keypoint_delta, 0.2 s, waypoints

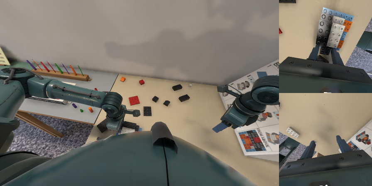R 339 410 181, 0 100 1, 77 -1 64, 70. L -96 509 210, 0 100 0, -22 0 -98, 39. Base. Head 10 50. Camera 561, 0 76 64, 100 0 0

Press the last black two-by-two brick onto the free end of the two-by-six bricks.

R500500500 L500488500498500493502500507 B500500500
